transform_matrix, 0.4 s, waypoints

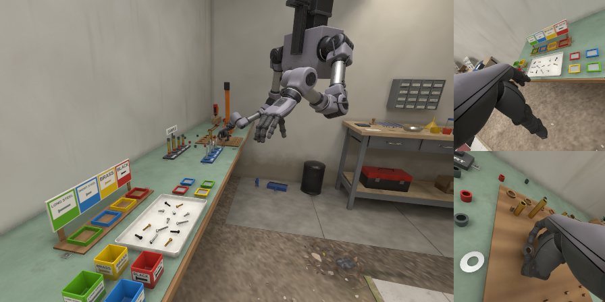R 320 -470 10, 0 0 -100, 37 -93 -1, 12, tips 15 27 108, 23 65 109, 5 44 66, -12 41 59, -27 38 54. L 593 425 283, 0 0 -100, -100 0 0, 96, tips 15 12 123, 26 -105 124, 5 -106 125, -16 -106 122, -40 -102 103. Base. Camera 1080 1004 464, -45 -84 -31, -88 47 2
right matrix: 0.930 0.366 -0.004 0.320 0.366 -0.930 0.005 -0.470 -0.002 -0.006 -1.000 0.010; gripper: 0.012; thumb: 0.015 0.027 0.108; index: 0.023 0.065 0.109; middle: 0.005 0.044 0.066; ring: -0.012 0.041 0.059; little: -0.027 0.038 0.054
left matrix: 0.000 -1.000 0.000 0.593 -1.000 0.000 0.000 0.425 0.000 0.000 -1.000 0.283; gripper: 0.096; thumb: 0.015 0.012 0.123; index: 0.026 -0.105 0.124; middle: 0.005 -0.106 0.125; ring: -0.016 -0.106 0.122; little: -0.040 -0.102 0.103
base: 0.000 0.000 0.000

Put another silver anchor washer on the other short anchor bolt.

right matrix: 0.761 0.649 -0.005 0.357 0.649 -0.761 -0.003 -0.430 -0.006 -0.001 -1.000 0.058; gripper: 0.000; thumb: 0.016 0.030 0.107; index: 0.023 0.060 0.108; middle: 0.005 0.045 0.065; ring: -0.011 0.042 0.058; little: -0.027 0.039 0.052
